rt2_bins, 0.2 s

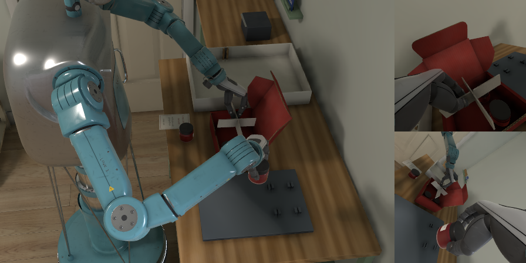R 484 -317 1078, 29 1 -96, 41 90 14, 46, tips 15 13 124, 21 74 125, 4 74 126. L 499 32 918, -2 -35 -94, -100 1 1, 0, tips 15 -40 124, 21 -53 126, 3 -52 125. Base. Camera 206 -1073 2049, 10 68 -73, 99 -13 1

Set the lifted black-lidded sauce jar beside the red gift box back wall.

0 128 128 128 128 128 128 172 128 128 128 128 128 128 128 128 128 131 128 121 127 116 128 255 128 128 128 128 128 128 128 128 128 128 128 128
